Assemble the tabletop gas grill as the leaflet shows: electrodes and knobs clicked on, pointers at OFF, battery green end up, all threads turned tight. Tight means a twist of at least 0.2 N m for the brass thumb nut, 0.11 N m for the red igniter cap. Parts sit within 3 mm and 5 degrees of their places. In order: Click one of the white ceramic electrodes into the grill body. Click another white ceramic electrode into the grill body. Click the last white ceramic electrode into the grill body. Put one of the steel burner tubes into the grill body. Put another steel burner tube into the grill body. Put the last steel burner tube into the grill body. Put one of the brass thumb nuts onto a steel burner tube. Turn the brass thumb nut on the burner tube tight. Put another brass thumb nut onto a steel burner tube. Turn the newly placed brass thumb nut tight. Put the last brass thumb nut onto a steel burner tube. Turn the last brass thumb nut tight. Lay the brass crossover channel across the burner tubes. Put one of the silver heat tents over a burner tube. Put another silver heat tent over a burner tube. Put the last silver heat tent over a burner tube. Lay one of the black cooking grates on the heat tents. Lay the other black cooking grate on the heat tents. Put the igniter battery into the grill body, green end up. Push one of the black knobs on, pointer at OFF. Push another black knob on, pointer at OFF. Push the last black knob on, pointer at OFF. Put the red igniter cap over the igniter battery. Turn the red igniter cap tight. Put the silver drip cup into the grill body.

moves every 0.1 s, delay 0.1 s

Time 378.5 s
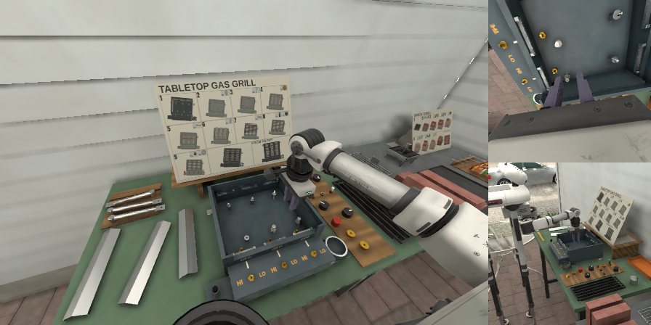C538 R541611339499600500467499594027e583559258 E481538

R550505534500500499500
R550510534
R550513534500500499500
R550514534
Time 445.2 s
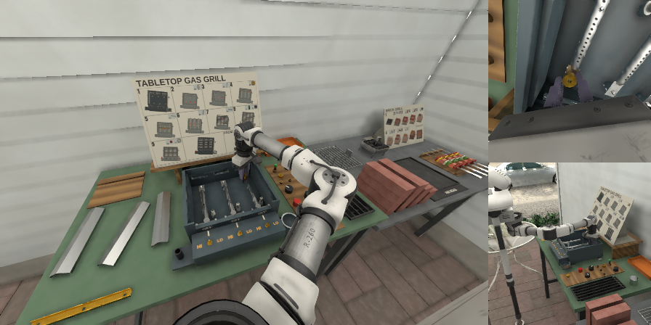C538 R500631391500600500439499420026e552573317 E481538

hold
hold
hold
R500500500500498500500
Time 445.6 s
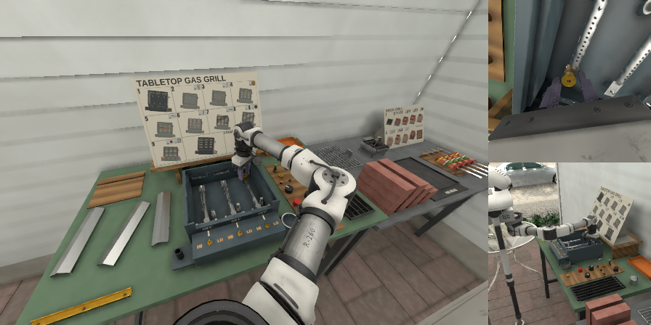C538 R499631391500600500440499420036e552573317 E481538

R500500500500490500500
R500500500500479500500
R500500501500462500500
R500500500500448500500e499506502
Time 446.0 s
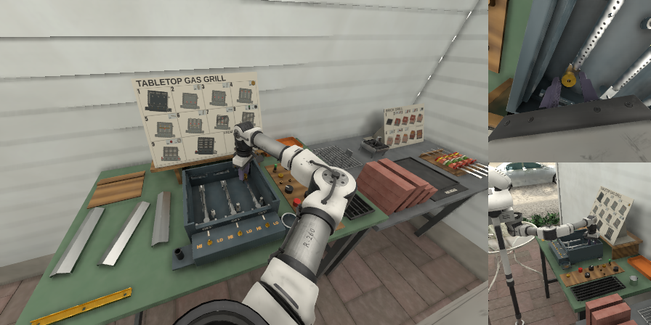C538 R499632391499600500458499409036e552573317 E481538

R500500500500441500500
R500500500500440500500
R501500500500440500500
R500500500500440500500
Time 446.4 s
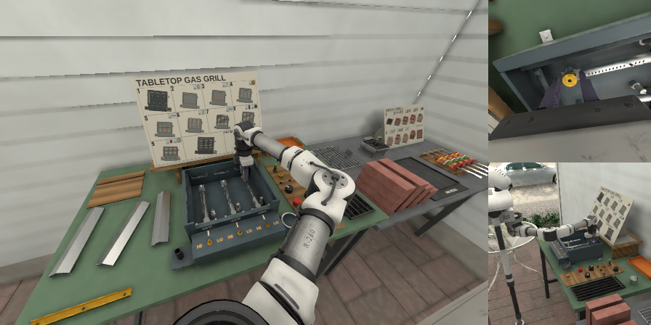C538 R499631392499600499540500408036e552574317 E481538

R500500500500440500500
R500500500500440500500
R500500500500439500500
R500500500500439500500e501505499
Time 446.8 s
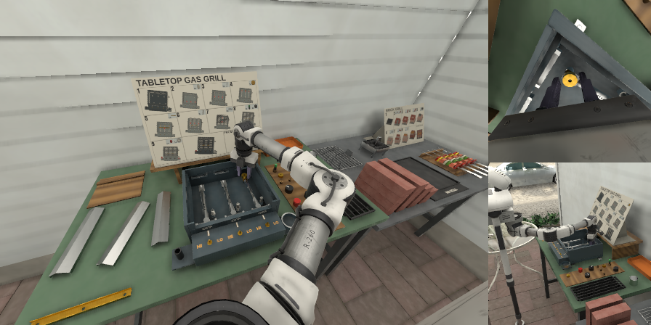C538 R500631391499600499596500471036e552575317 E481538

R500500500500440500500
R500500500500440500500
R500500500500440500500
R500500500500440500500
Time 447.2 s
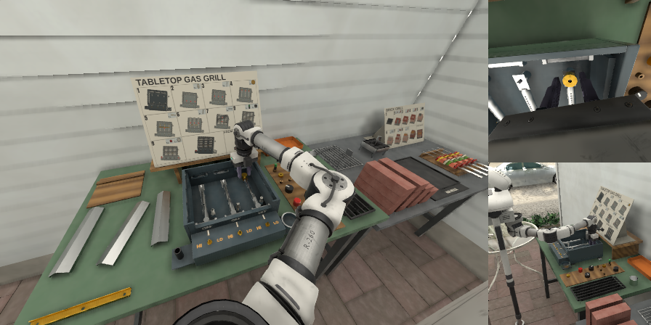C538 R500630392500600499584501555036e552576318 E481538

R500500500500439500500
R500500500500439500500
R500500500500440500500
R500500500500440500500
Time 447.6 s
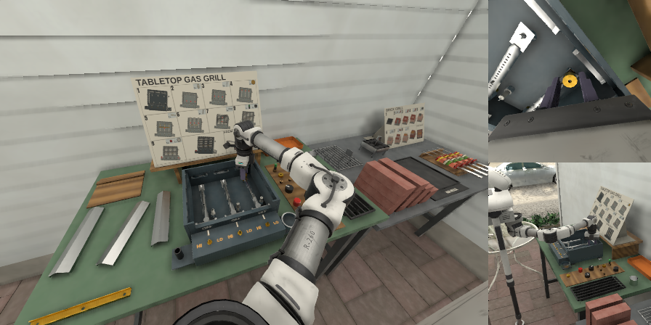C538 R500631391500600500511500599036e552576318 E481538

R500500500500440500500
R500500500500442500500e499506502
R500500500500454500500
R500501500499469500464
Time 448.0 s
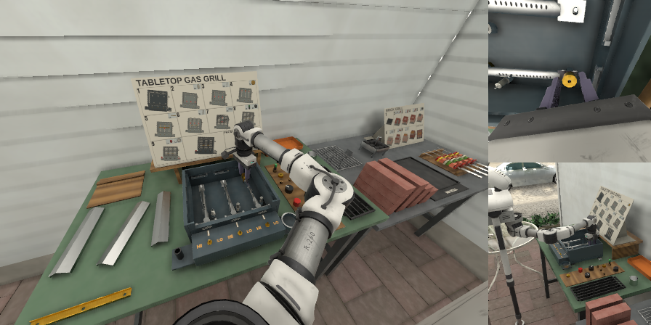C538 R499631391499600500434500575036e552578318 E481538

R500501500499484500500
hold
hold
R500500500501500500500
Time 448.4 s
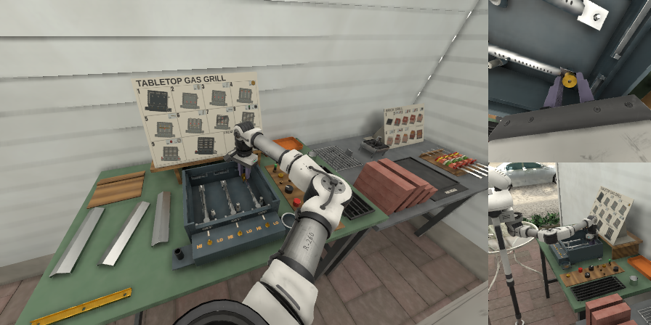C538 R500632391500600499420500560026e551579318 E481538

hold
R500500500500502500500
R500500500500510500500
R499500500500522500500
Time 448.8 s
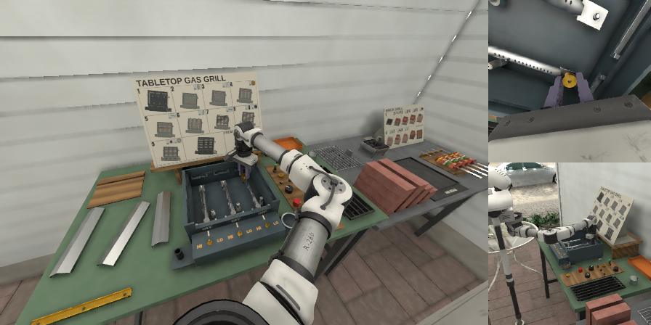C538 R500632391500600499421500562026e552579318 E481538

R499500500500539500500
R500500500500553500500
R500500500501559500500
R500500500501561500500
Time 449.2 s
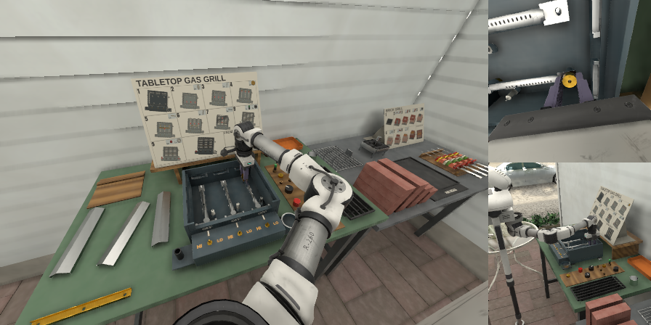C538 R500632391500600499471501596026e551578318 E481538

R500500500500561500500
R500500500500561500500
R500500500501561500500
R500500500500562500500
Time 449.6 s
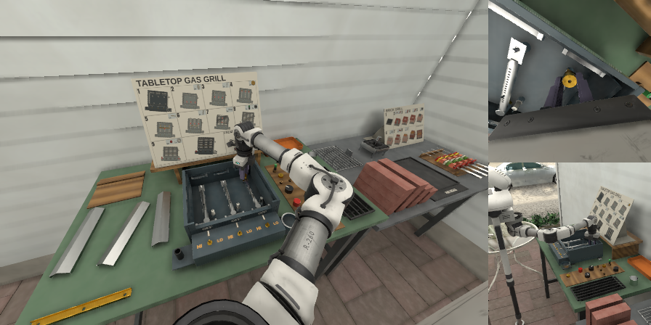C538 R500632392499600499555501583026e551577318 E481538

R500500500500562499500
R500500500500561499500
R499500499500561499500e499500501
R499500499500562499500
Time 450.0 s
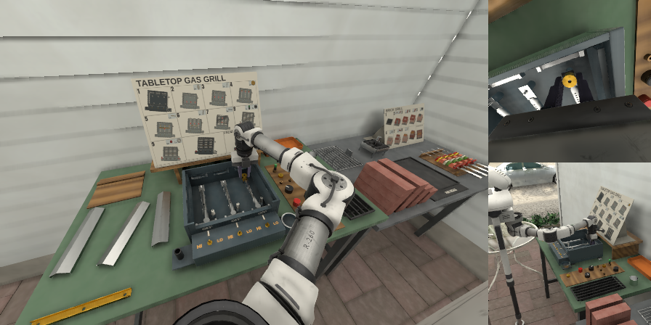C538 R500632392499600499599501510026e552576318 E481538

R499500499500562499500
R499500499500561499500
R499500499500561500500
R499500500500559500500
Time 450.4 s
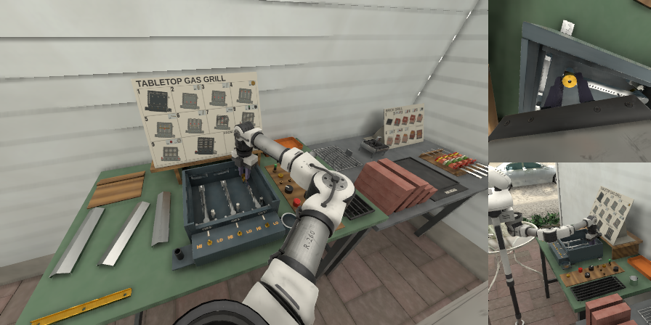C538 R500632392500600500570500429026e552576317 E481538

R499500500500547500500
R499500500500532500500
R500500500500517500500
hold
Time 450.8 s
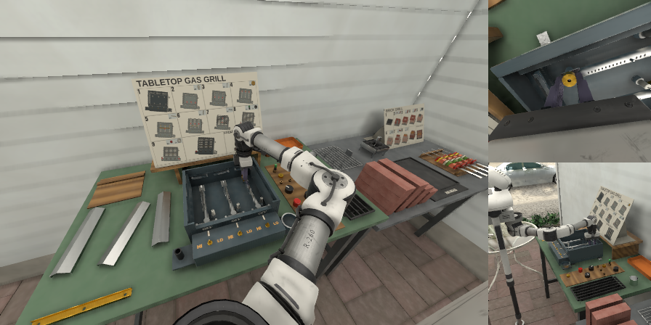C538 R500632391500600500518500402025e552575317 E481538

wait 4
R501500500
hold
hold
R501500500500510500500
R501500500500521500500
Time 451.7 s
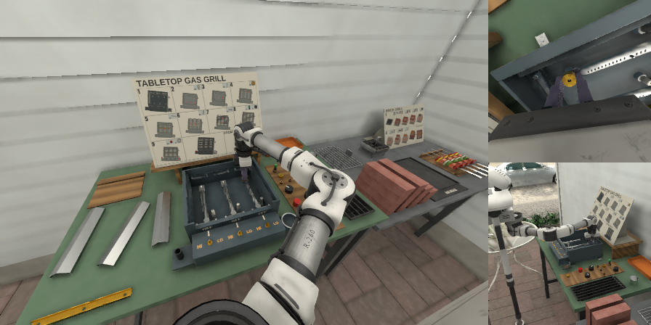C538 R499632391499600500515500401024e552575317 E481538

R501500500500527500500
R501500500500526500500
R501500500500518500500
hold
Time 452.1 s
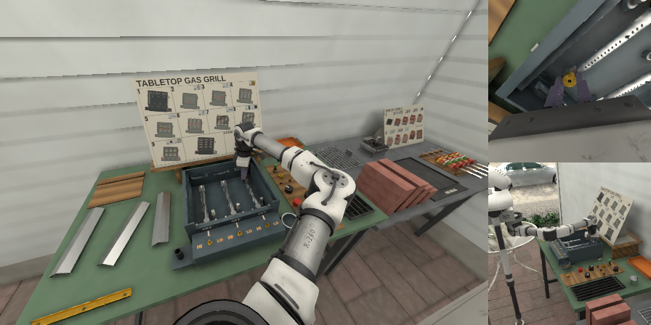C538 R500632392499600500482500402024e552574317 E481538

hold
hold
R500500500500502500512
hold
hold
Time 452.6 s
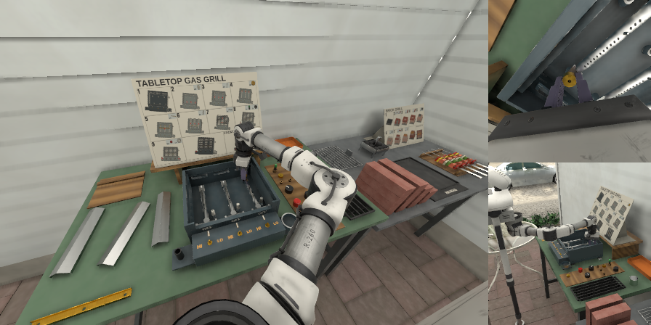C538 R500632391499600500480500402026e552574317 E481538

hold
hold
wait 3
R499500500
hold
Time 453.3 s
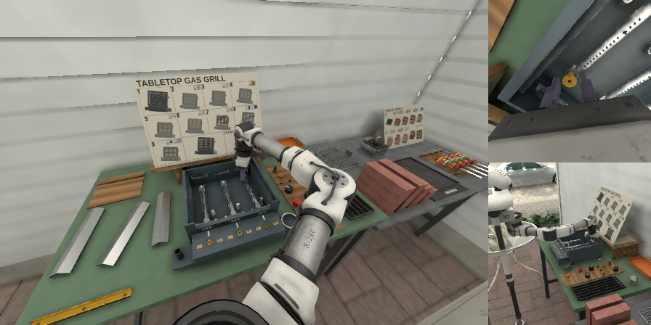C538 R500632392499600500478500402036e552574317 E481538

hold
hold
R500490500
R501479499500499500500
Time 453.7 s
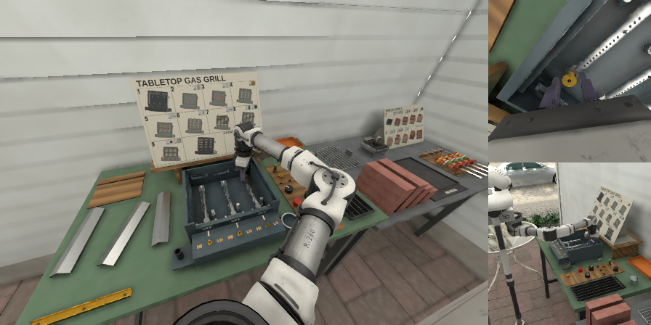C538 R499632391499600500478500402036e552574317 E481538

R507465495500495500500
R514458491500488500506e508483490
R525460483500476500500e517486482
R535469476499464499500e525491474
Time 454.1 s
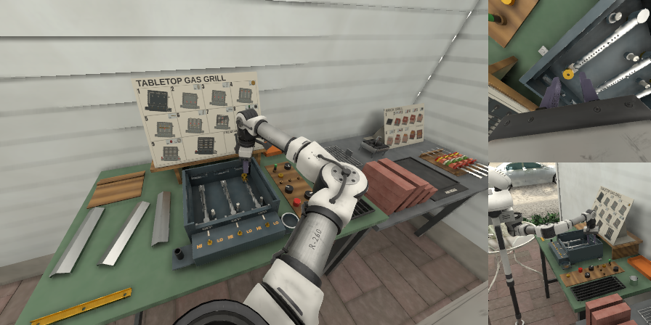C538 R503616389499600500491500400036e553567315 E481538

R542480471499457499500
R544489470500454500500
R545497469500453500500
R545502469499453500500e527501461
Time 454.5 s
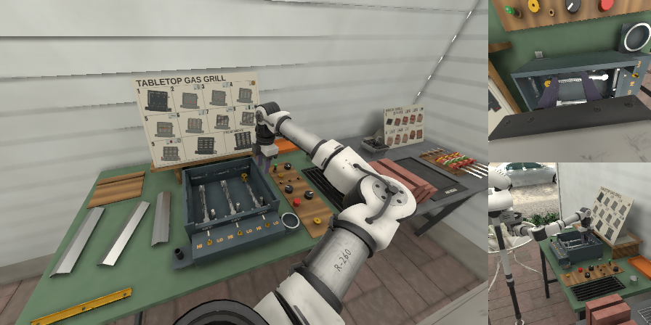C538 R521609377500600500550500414042e565566302 E481538

R544505469499452500500e524499460
R544507470499452500500e522503460
R544509470500452500500
R544511470500453500500
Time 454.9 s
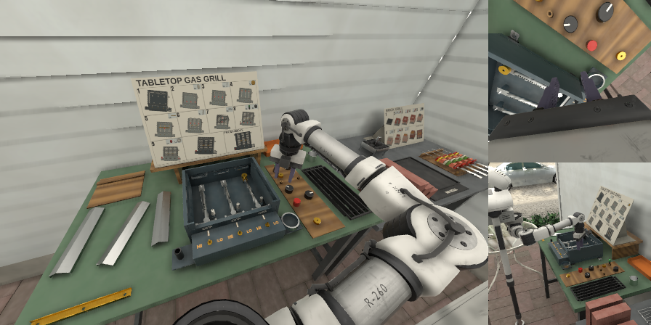C538 R540611365500600500594500465042e576566286 E481538

R544513470500453499500
R543516471499452499500
R541522472499452499500
R539529473499454500500
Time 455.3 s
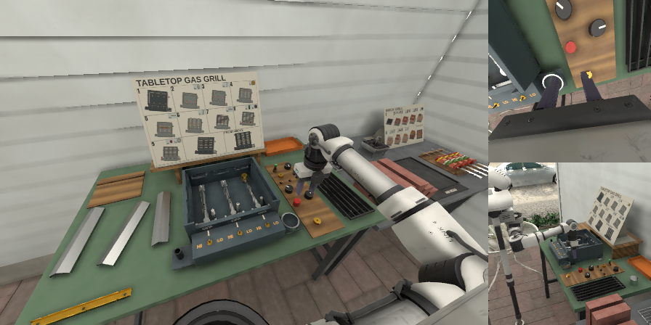C538 R558617353500600500594500533042e584573269 E481538

R533536477499463500500
R525541482500473500500
R514537490500484500500e501524487
R506527496500493500500e500517495
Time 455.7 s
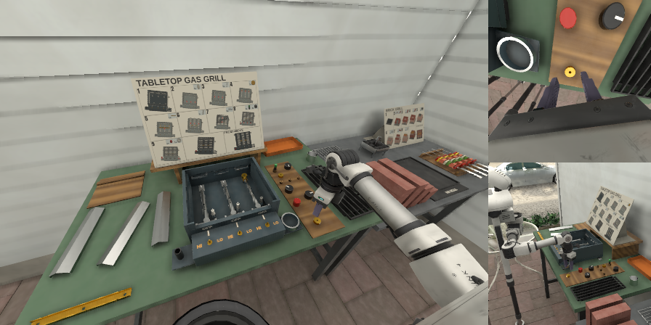C538 R571633344500600500568500573042e586582256 E481538

R502514499
R501505499500499499500
hold
R500500500500500500500
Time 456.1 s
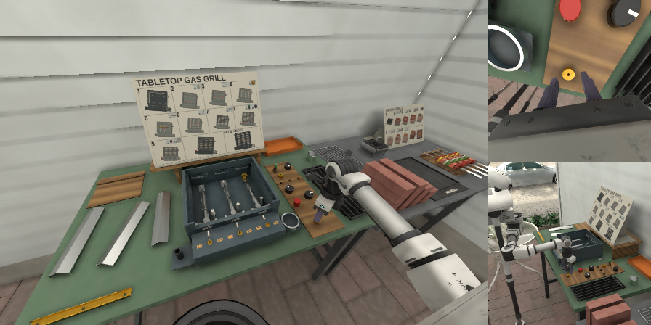C538 R572638343500600500565500576042e586586254 E481538

hold
hold
R499507500
R498514499
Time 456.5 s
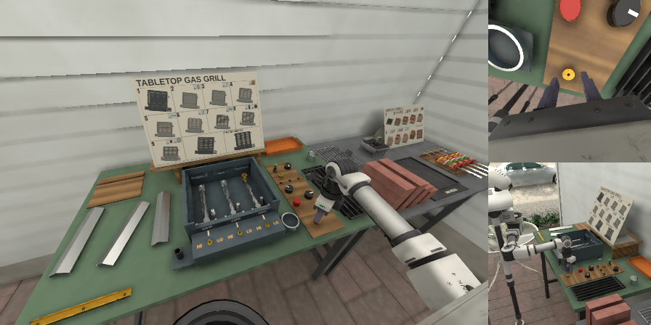C538 R572638343500600500565500576042e586586254 E481538

R499517499
R499516499
R500510499
hold
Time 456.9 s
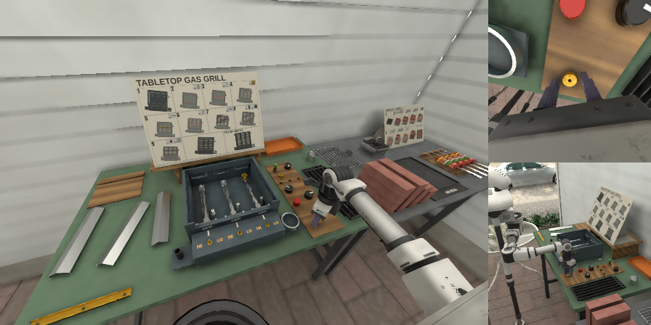C538 R571645343500600500566500576042e586589254 E481538

hold
R500500500500500500460
R500500500500500500460
R500500500500500500460
R500500500500500500465
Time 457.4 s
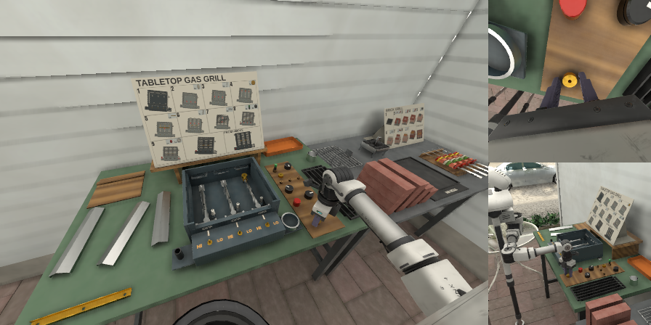C538 R572645343500600500566500576028e586590253 E481538

hold
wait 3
R500490501
R499478501500499500500
R495463502500495500500
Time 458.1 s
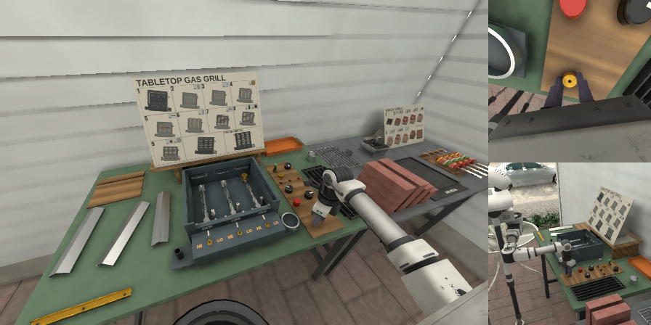C538 R572644343500600500566500576026e586589253 E481538

R489452504500488500500
R480448509500476500500
R470452514499465500500e496464521
R461461518499457500500e494469527
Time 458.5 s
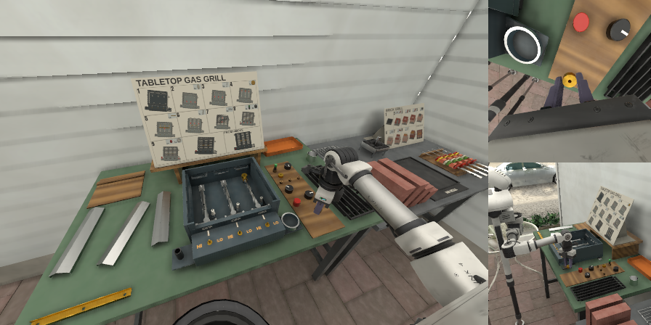C538 R567626345500600500550500586026e586579257 E481538

R456470520500454500500e492480532
R452481521500452501500e490485535
R450488522499452500500e487479536
R449493523500452500500e486486537
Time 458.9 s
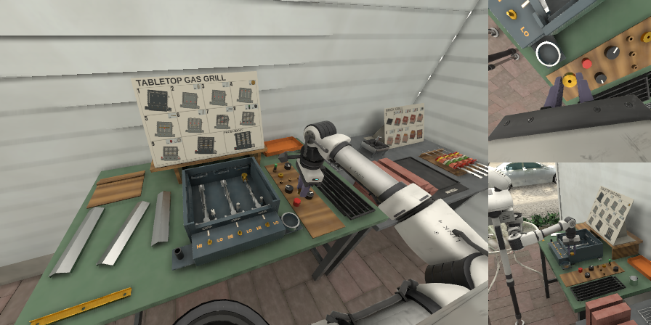C538 R549612352500600500487500599026e583569270 E481538

R449496523500453500500
R449499523500453500500
R448500523500452500500
R448500523500452501500
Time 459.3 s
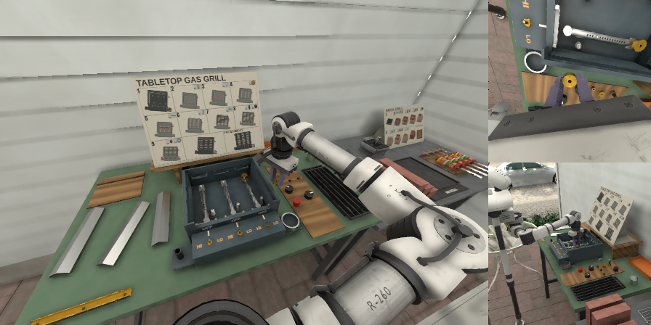C538 R527610362500600500427501568026e576566286 E481538

R448500523500452500500
R449502523500453500500
R448503523500453500500
R448506523500453500500
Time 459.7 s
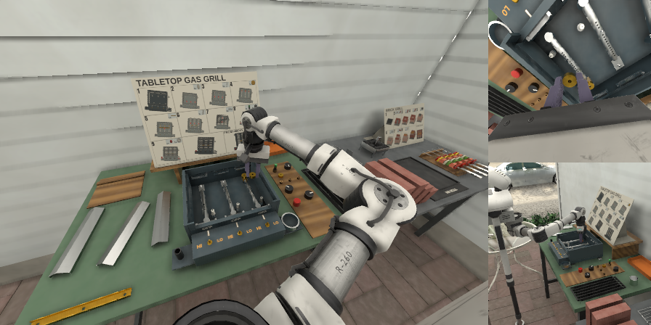C538 R505611371500600499400500505026e564567304 E481538

R447510523500456500500
R451518522500465500500
R457524519501475500500
R472525512501486501500
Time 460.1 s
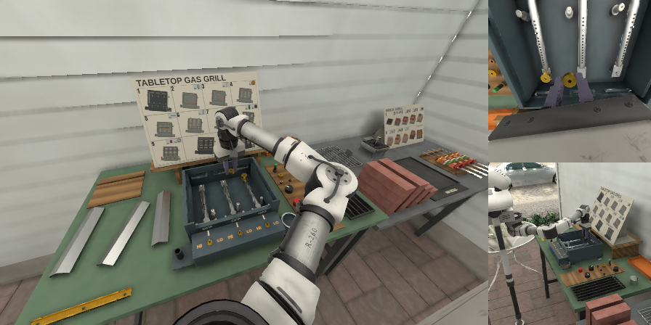C538 R484615380500600499415500447026e549570319 E481538

R486522506
R497514502500499500500
hold
hold
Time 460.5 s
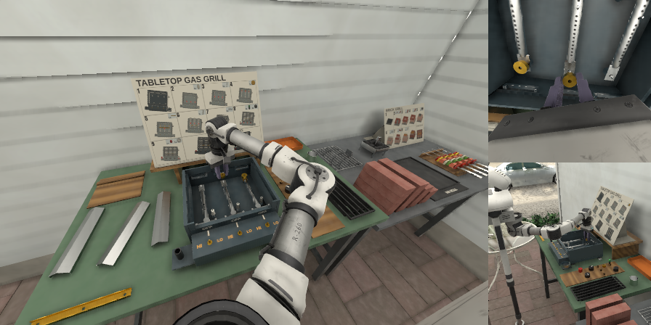C538 R476624383500600500423500436026e543575323 E481538

hold
hold
hold
R501504499
R501509499
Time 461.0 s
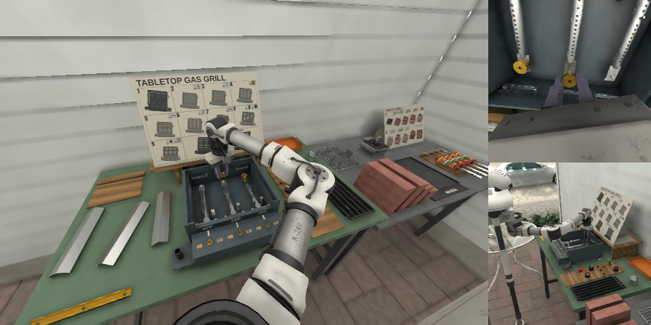C538 R476624383500600500423500436026e543575323 E481538

R501510499
R501508500
R500506500
R500505500
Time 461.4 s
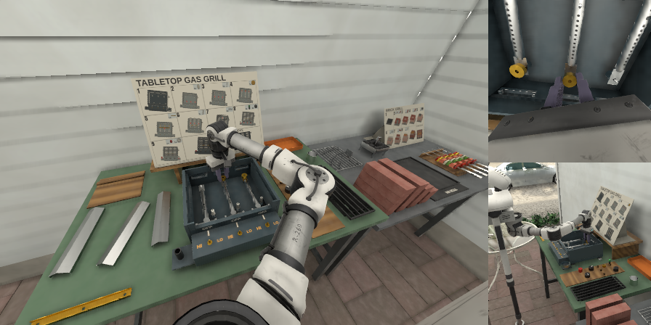C538 R476628383500600499423500436026e543577323 E481538

hold
hold
R500500500
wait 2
R500504500
R500507500500502501500
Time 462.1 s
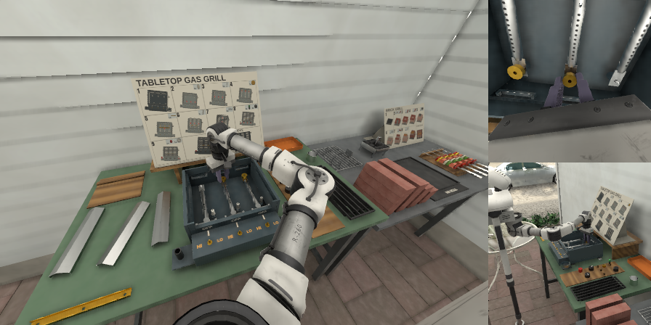C538 R476629383500600499423500436026e544577323 E481538

R500506500500514501500
R500504499500529500500
R500504499500544500500
R500504499500555500500
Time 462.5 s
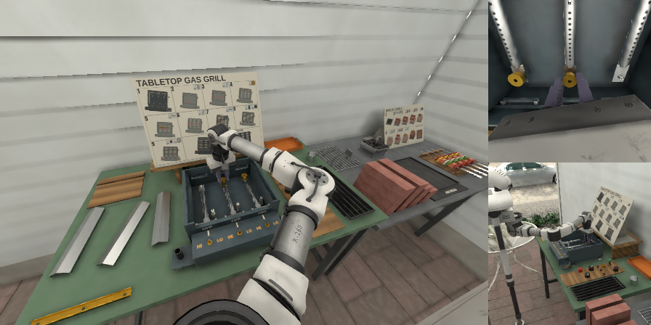C538 R476630383500600500412500453026e544578323 E481538

R500504499499561500500e500503500
R500504499499562500500e500504500
R500504499500562500500
R500504499500562501500
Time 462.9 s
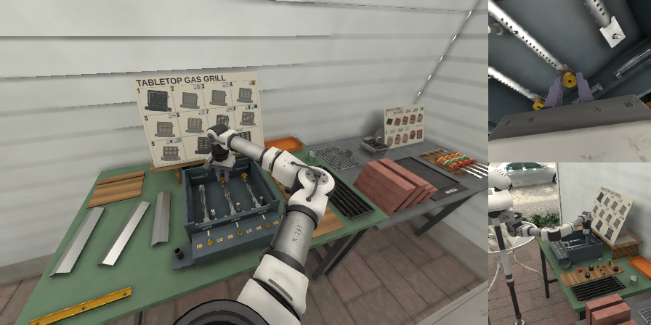C538 R476630383500600500406500533026e544578323 E481538

R500504500500562501500
R500503500499562501500
R500503499499562501500
R500503499500562500500
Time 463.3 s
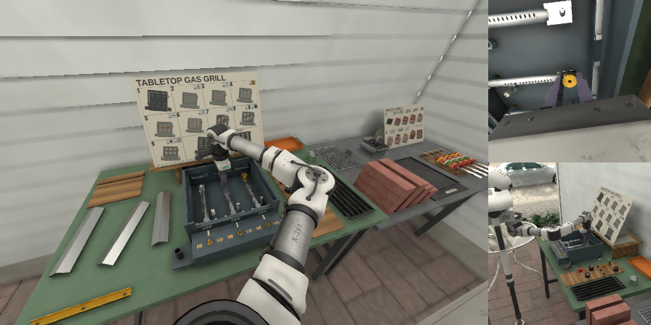C538 R476630384500600500466500594026e543577323 E481538

R500503499500562500500
R500503499500562500500
R500503499500562500500
R500503499500562500500e499502501
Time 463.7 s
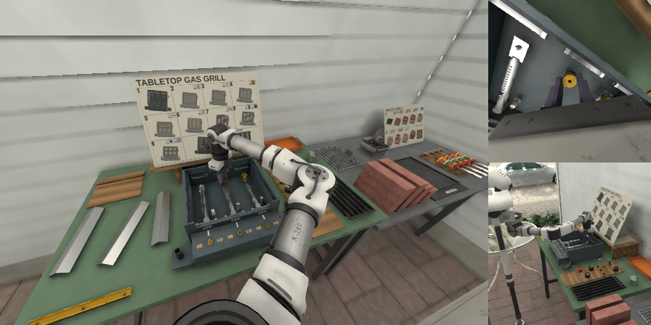C538 R476630384500600500551500586026e543575323 E481538

R500503499500562500500
R500503499500562500500
R500503499500562501500
R500503499500562501500
